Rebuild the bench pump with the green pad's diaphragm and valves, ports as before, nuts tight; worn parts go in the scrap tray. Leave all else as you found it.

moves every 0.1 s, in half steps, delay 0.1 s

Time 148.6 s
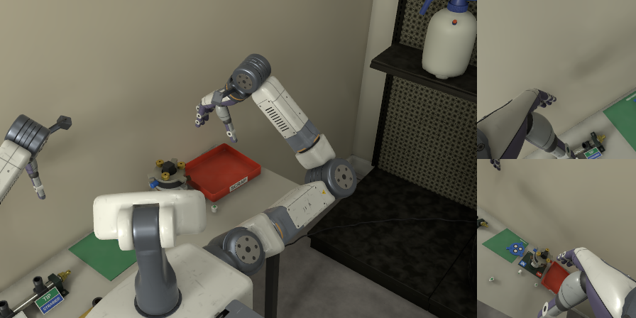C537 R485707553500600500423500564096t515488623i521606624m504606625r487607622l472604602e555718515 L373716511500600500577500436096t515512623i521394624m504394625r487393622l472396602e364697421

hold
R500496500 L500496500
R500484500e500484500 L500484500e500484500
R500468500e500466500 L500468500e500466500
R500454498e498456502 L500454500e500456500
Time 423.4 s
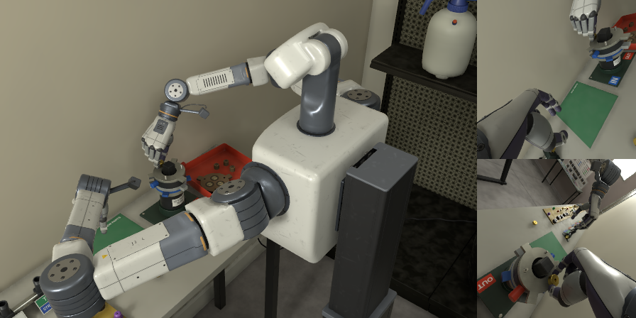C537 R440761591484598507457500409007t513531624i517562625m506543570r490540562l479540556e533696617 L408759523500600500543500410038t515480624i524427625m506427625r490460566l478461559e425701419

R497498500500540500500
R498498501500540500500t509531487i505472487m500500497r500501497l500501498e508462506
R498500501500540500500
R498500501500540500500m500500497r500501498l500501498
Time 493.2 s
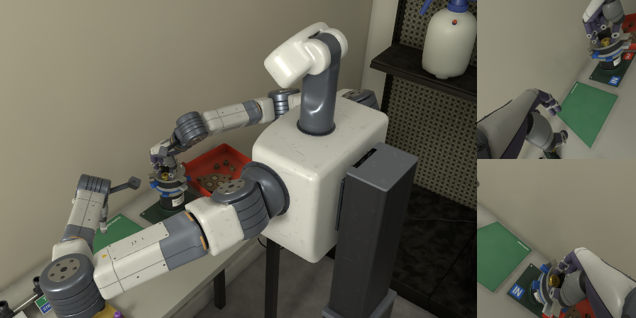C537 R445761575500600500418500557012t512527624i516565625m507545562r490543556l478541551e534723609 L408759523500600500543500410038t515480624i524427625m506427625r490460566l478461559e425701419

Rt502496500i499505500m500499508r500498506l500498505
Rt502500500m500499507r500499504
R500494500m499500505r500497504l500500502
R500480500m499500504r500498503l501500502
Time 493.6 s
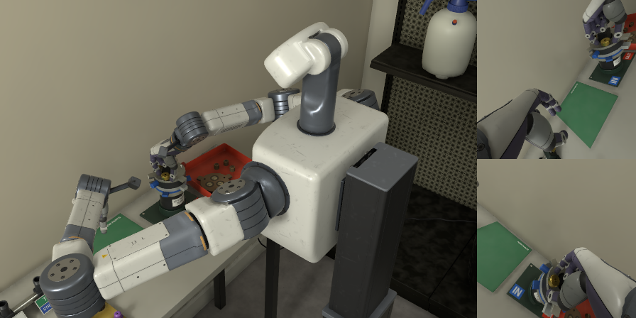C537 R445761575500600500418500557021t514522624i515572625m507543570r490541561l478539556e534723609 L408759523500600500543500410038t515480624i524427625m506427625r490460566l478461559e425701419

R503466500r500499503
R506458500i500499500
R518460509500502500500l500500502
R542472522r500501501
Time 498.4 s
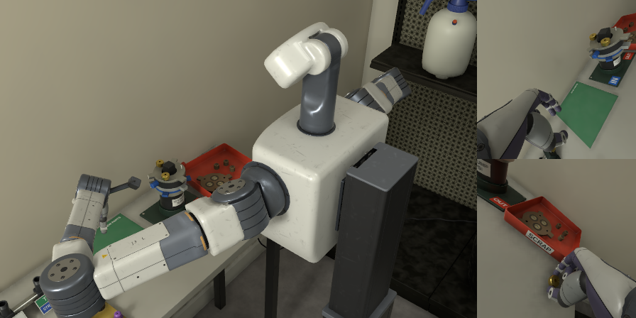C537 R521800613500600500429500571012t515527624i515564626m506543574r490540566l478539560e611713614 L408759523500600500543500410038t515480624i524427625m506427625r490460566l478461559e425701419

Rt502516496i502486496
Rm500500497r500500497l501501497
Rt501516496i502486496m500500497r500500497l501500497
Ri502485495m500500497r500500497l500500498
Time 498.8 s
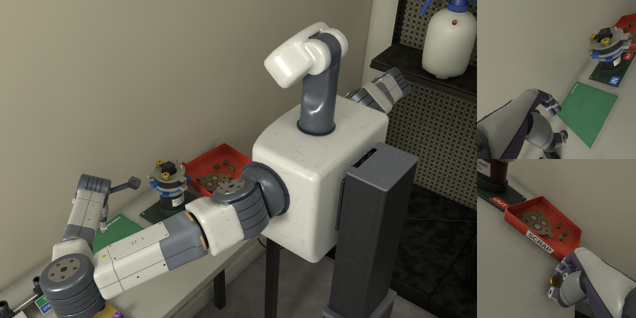C537 R521800613500600500429500571009t515528624i515562625m506543571r490540563l479539557e611713614 L408759523500600500543500410038t515480624i524427625m506427625r490460566l478461559e425701419

Rt501510497i502490497m500500497r500500497l500500498
Rt501507498i501493498m500500497r500500497l500500498
R500490500m500500497l500501498
R500474500m500500497r500501498l500501498
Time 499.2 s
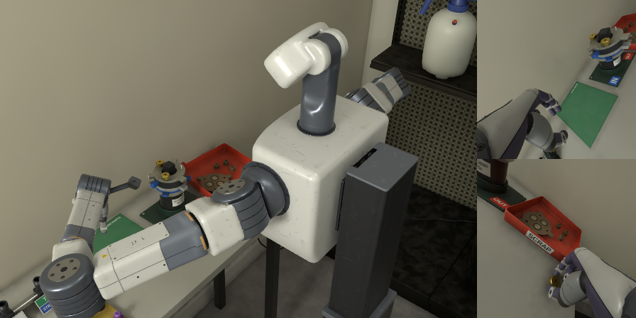C537 R521800613500600500429500571010t515528624i516562625m506544567r490540559l479540554e611713614 L408759523500600500543500410038t515480624i524427625m506427625r490460566l478461559e425701419

R492458496i501493498
R478446490500502500500m500501498r499501499l500501499
R459442485500506500500
R437442478500510500500r499502499
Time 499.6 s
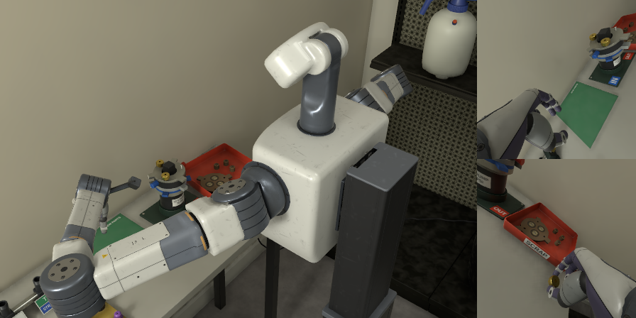C537 R519792612499600500430500571010t515528624i515562625m506544564r490541557l478541552e611710615 L408759523500600500543500410038t515480624i524427625m506427625r490460566l478461559e425701419

R421442472499512498500
R412440467499512498500t501509498i501492498
R412440467502514499500t501508498i501493498e395540515
R411442466502514499500e387534512
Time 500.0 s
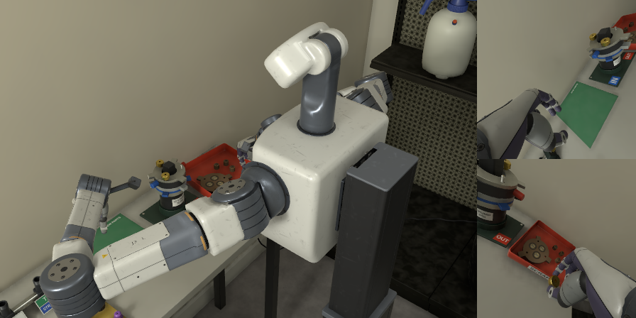C537 R504779607500600499436500577011t515528624i515562625m506545564r490542557l478541552e597718618 L408759523500600500543500410038t515480624i524427625m506427625r490460566l478461559e425701419

R411442466500514500500e382528506
R411440466500514500500e378522498
R411440466500514500500e377512491
R412442467500514500500
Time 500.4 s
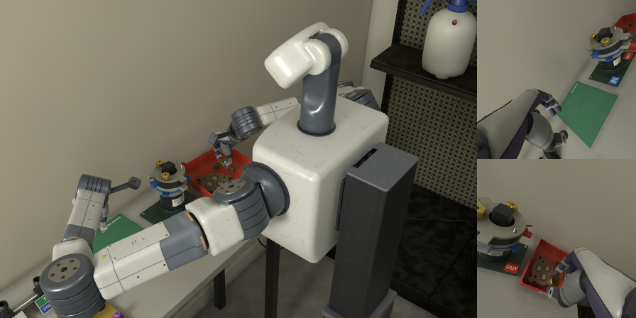C537 R484766599500600500444500583011t515528624i516562626m506545564r490542557l478541552e571724619 L408759523500600500543500410038t515480624i524427625m506427625r490460566l478461559e425701419

R412444467500512500500
R412446467500512500500
R420460471501512502500
R435490476501510502500
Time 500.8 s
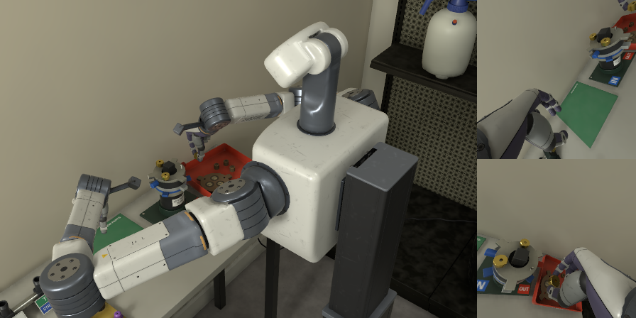C537 R465754592500600499453501588010t515528624i516562626m506545564r490542557l478541552e546724614 L408759523500600500543500410038t515480624i524427625m506427625r490460566l478461559e425701419

R457514484500506500500
R482526494e484504490
R499524498
R503512500
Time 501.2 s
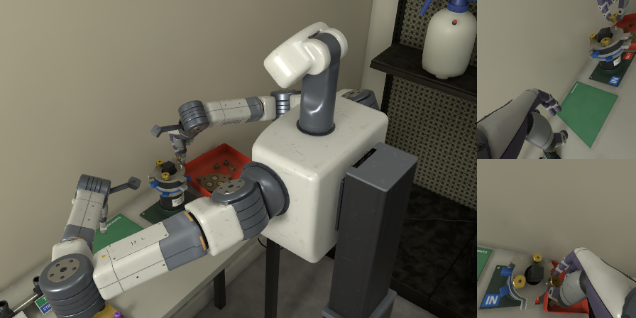C537 R455755588500600500457500590010t515528624i516562626m506545564r490542557l478541552e535724609 L408759523500600500543500410038t515480624i524427625m506427625r490460566l478461559e425701419

hold
R500500500
hold
hold
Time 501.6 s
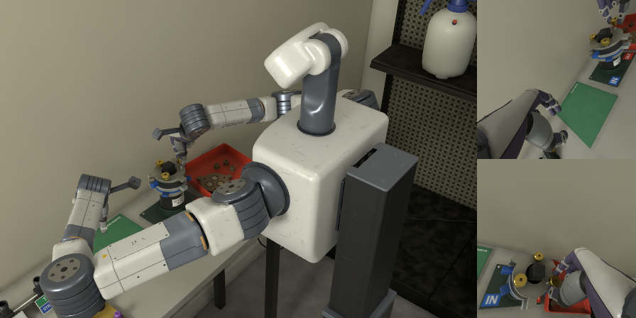C537 R456757588500600500457500590010t515528624i516562626m506545564r490542557l478541552e536725610 L408759523500600500543500410038t515480624i524427625m506427625r490460566l478461559e425701419

hold
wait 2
R497502500
R497504500
R497508500
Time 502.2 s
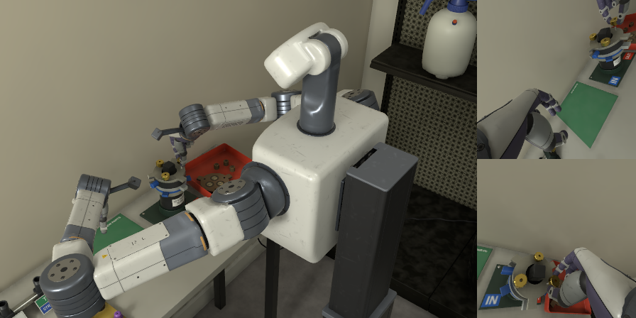C537 R455757588500600500457500590010t515528624i516562626m506545564r490542557l478541552e536725610 L408759523500600500543500410038t515480624i524427625m506427625r490460566l478461559e425701419

R499510498
R500510500
R500508500
R500508500
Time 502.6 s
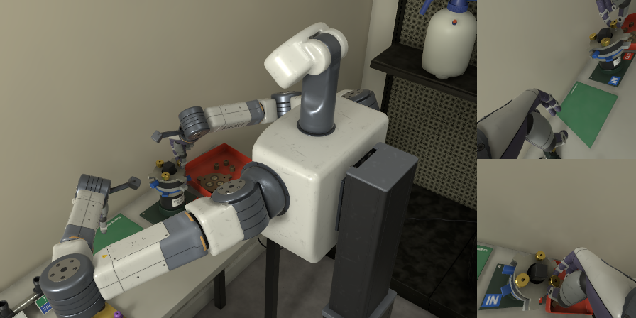C537 R455759588500600500457500590010t515528624i516562626m506545564r490542557l478541552e536725609 L408759523500600500543500410038t515480624i524427625m506427625r490460566l478461559e425701419

R500506500
R500506500
R500504500
hold
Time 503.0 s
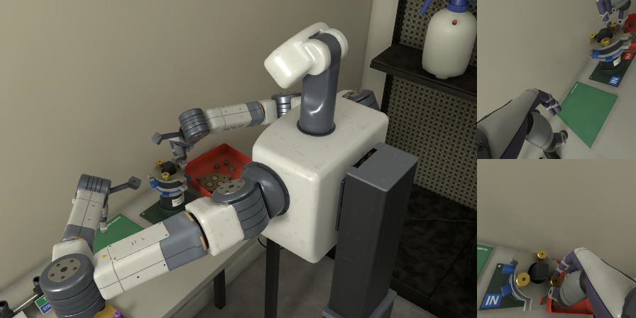C537 R455761588500600500457500590010t515528624i516562625m506545564r490542557l478541552e536726609 L408759523500600500543500410038t515480624i524427625m506427625r490460566l478461559e425701419

hold
Rt500504499i500496499
Rt500499500i500499500
Rt500498500i500502500
Rt500496500i500504500
Rt500497500i500503500
R503500497t500499500i500504500m500500501r500500501l500500501
R512500492t500501500m500500502r500500502
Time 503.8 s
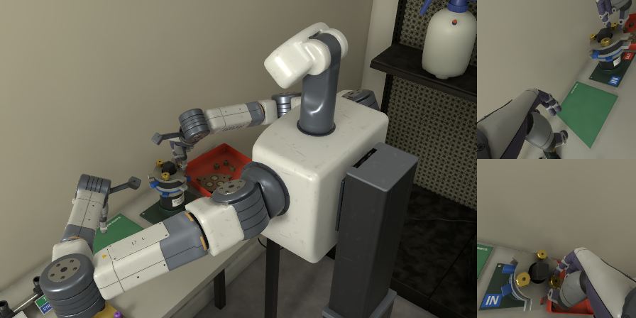C537 R455761588500600500457500590016t515525624i515566626m506545564r490542557l478541552e536726609 L408759523500600500543500410038t515480624i524427625m506427625r490460566l478461559e425701419

R525500486m500499507r500498506l501498505
R533500483m500499507l501498505
R532500488i500496499r500499504
R502500527i500493499r500500502
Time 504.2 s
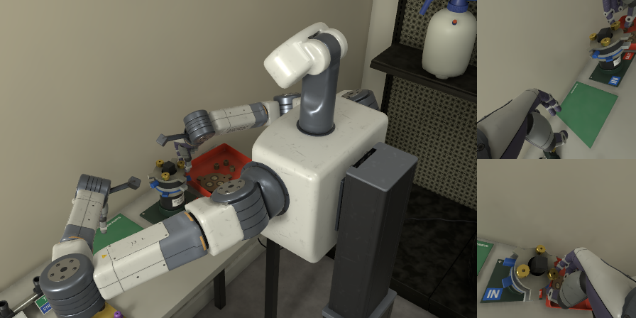C537 R459760586500600500457500590019t515525624i515574626m506544570r490541562l479539556e538727609 L408759523500600500543500410038t515480624i524427625m506427625r490460566l478461559e425701419

R471500564i500493499m500500501l500500501e506478513
R465500543i500497500m500500501r500500501
R472502495i501500500m500500502r500500502l500500502
R469500479i500501500
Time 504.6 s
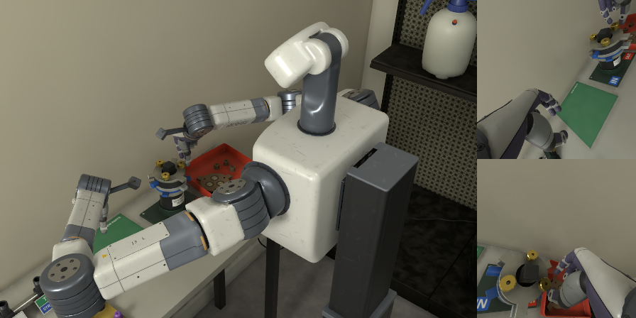C537 R457761594500600499457501590016t512524624i515567625m506543571r490541564l478539558e540725611 L408759523500600500543500410038t515480624i524427625m506427625r490460566l478461559e425700419

R465498480t508502501
R484500466t510506500
R512502456t509510500
R533502474t502504500
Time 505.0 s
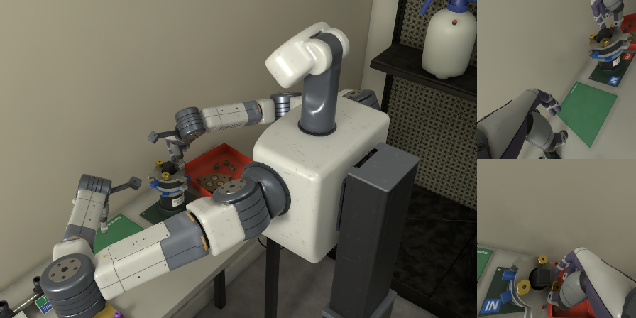C537 R452760588500600500457500590018t515522625i515568625m506543573r490541565l478539559e534726608 L408759523500600500543500410038t515480624i524427625m506427625r490460566l478461559e425701419

R538498502t499501500m500500501
R542500503t497499500
R537502497i500492499e520500512
R503500529i501491499e514488514
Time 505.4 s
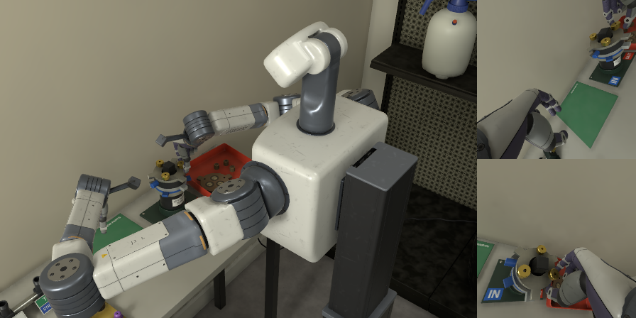C537 R459760586500600500457500590018t516526624i514575626m506543574r490541565l478539559e538728609 L408759523500600500543500410038t515480624i524427625m506427625r490460566l478461559e425700419

R468500564i501493499e506480513
R464500541i500499500
R473502496i500501500
R469498479i500502500
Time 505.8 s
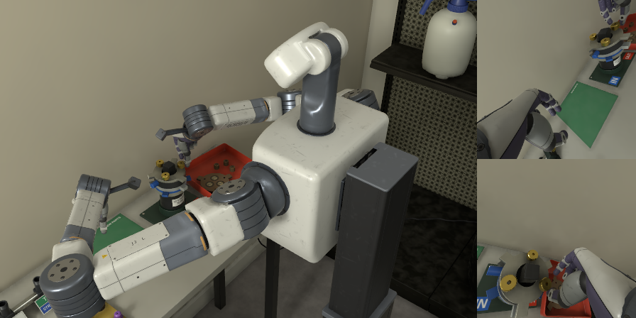C537 R457761594500600499457501590016t512523625i515566625m506543574r490541565l478539559e540725611 L408759523500600500543500410038t515480624i524427625m506427625r490460566l478461559e425701419

R465498480t507503500
R484500466t509507499
R514502454t507510498
R533502474t502504499
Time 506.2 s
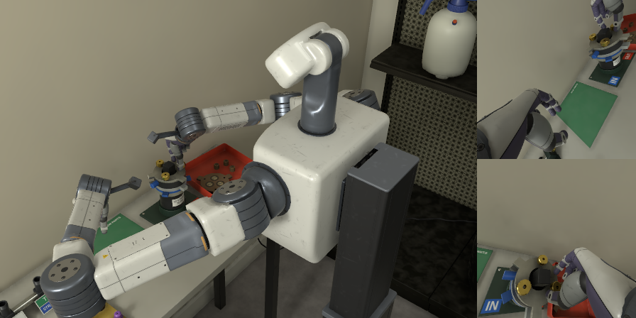C537 R452760588500600500457500590018t515523625i516568625m506543574r490541565l478539559e534726608 L408759523500600500543500410038t515480624i524427625m506427625r490460566l478461559e425701419

R538498502t499500500r500500501
R542500506t498499501
R537502497t498499501i499492499e524500513
R503500529i500491499e514488514
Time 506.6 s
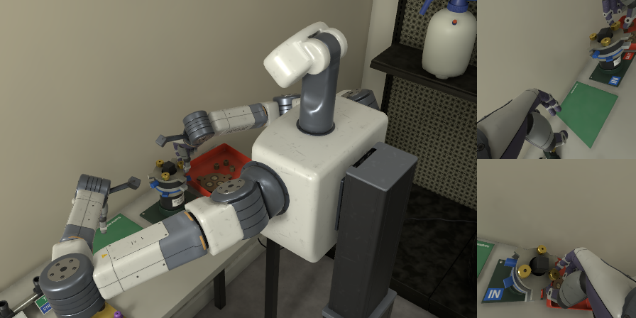C537 R459761586500600500457500590018t516526624i515575626m506543574r490541566l478539559e538728609 L408759523500600500543500410038t515480624i524427625m506427625r490460566l478461559e425701419

R469500563i500492499e506480513
R464500541i500498500
R475502495i500501500
R479498476
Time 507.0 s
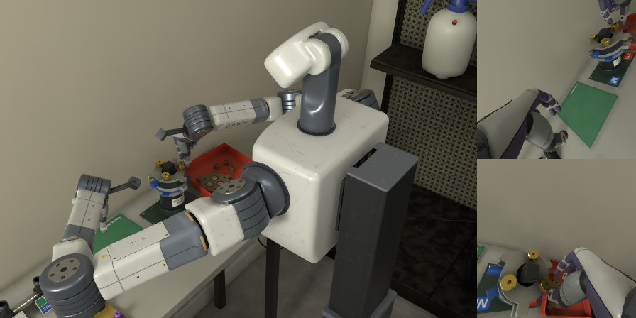C537 R457761594500600499457501590016t512523625i515566625m506543574r490541566l478539559e540725611 L408759523500600500543500410038t515480624i524427625m506427625r490460566l478461559e425700419

R479498476t507503499i500502500
R493500482t508505499
R509502489t506506499
R513502494
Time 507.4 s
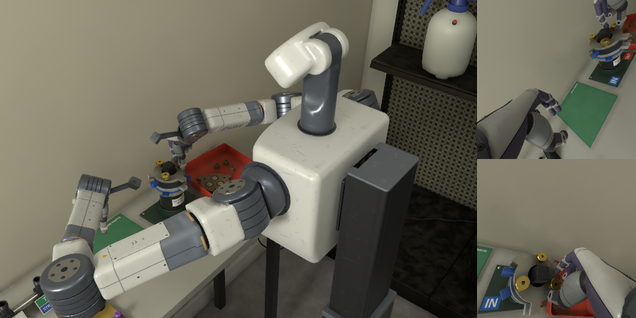C537 R454761589500600500457500590018t515523624i515568625m506543574r490541566l478539559e536726609 L408759523500600500543500410038t515480624i524427625m506427625r490460566l478461559e425701419

Rt499501500
Rt498499500
R500500500
R500500500
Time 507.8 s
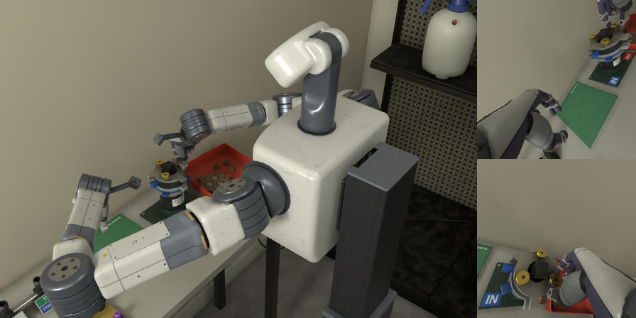C537 R456761588500600500457500590015t516526624i515569625m506543574r490541566l478539559e537726609 L408759523500600500543500410038t515480624i524427625m506427625r490460566l478461559e425701419

R510500494
R521500485
R531500481
R531500487i500497500
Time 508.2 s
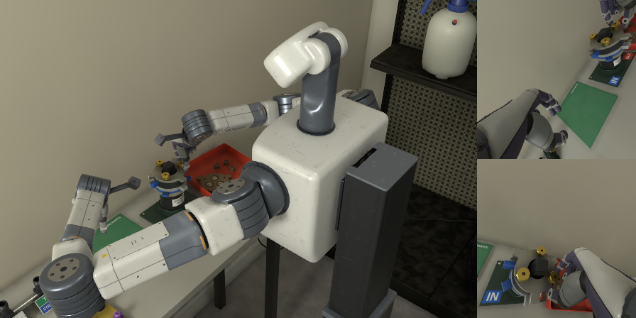C537 R458761587500600500457500590017t516526624i515571626m506543574r490541566l478539559e538727609 L408759523500600500543500410038t515480624i524427625m506427625r490460566l478461559e425701419

R502500527i500493500
R469500566i501494500e504478515
R464500544i500497500
R472500495500500500500i500500499
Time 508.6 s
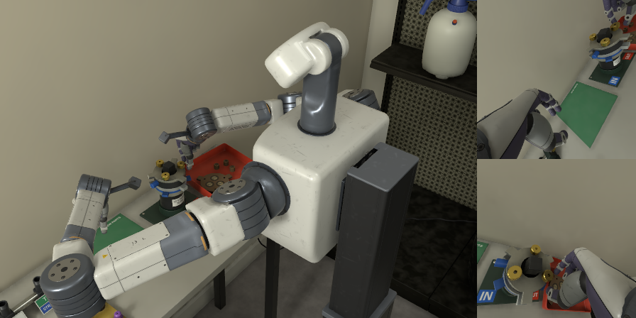C537 R458761592500600500457500590015t516525624i515568626m506543574r490541566l478539559e541726611 L408759523500600500543500410038t515480624i524427625m506427625r490460566l478461559e425701419

R468500477i500501500
R463500479t507503501
R484500466t509508500i500501500
R515502456t507510500
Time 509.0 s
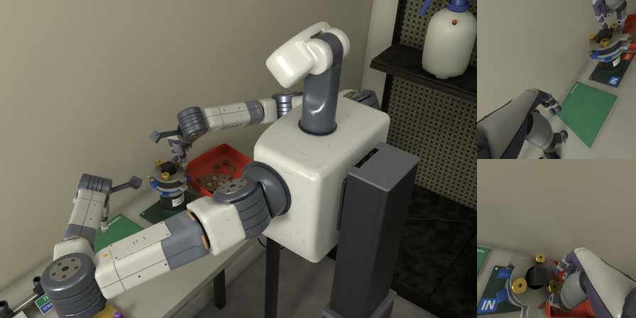C537 R453761590500600500457500590023t512518625i515568626m506543574r490541566l478539559e535726609 L409759523499600500543500410038t515480624i524427625m506427625r490460566l478461559e425701419

R533502474t502504500
R538498502t499500500
R542500503e527498516
R537500497t498498500i500492499
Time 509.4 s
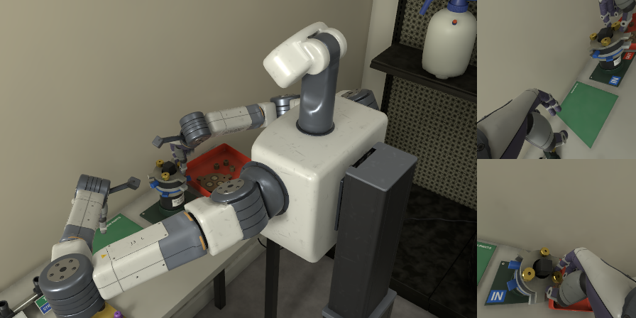C537 R457761586499600500457500590017t517527625i515575626m506543574r490541566l478539559e537728608 L408759523500600500543500410038t515480624i524427625m506427625r490460566l478461559e425701419

R503500529i501491499
R469500563i500493499
R464500541i500498500
R473502496i500501500
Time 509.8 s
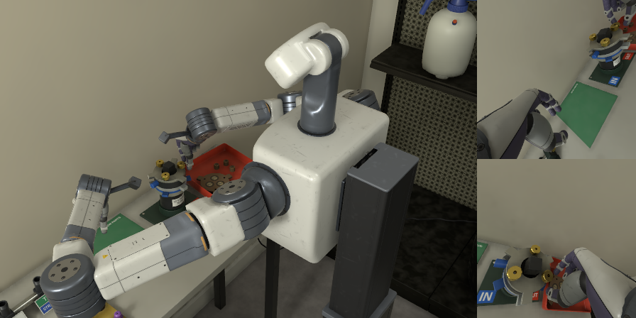C537 R458761592500600500457500590015t515525625i515567625m506543574r490541566l478539559e540726611 L408759523500600500543500410038t515480624i524427625m506427625r490460566l478461559e425701419

R469500479
R465498480t507504499
R483500467t508508499
R515502456t506510499e494506492
